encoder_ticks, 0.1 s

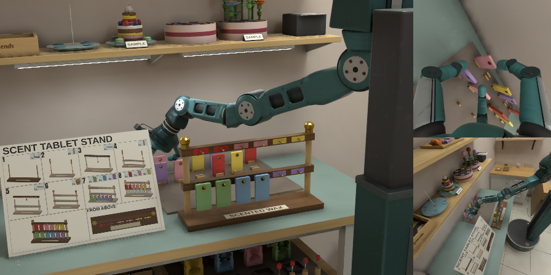R joints -30 60 30 23 -57 68, 716 355 120, 72 1 -70, 37 -85 36, 63, tips 0 -40 152, 35 20 152, -34 20 152. Torso joints 624. Base. Camera -939 743 667, 91 -31 -28, -33 -94 -3
1702,2734,2393,2308,1398,2823,63,0,-40,152,35,20,152,-34,20,152,624,0,0,2048

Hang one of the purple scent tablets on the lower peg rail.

1703,2732,2395,2311,1395,2818,63,0,-40,152,36,21,152,-34,19,152,624,0,0,2048
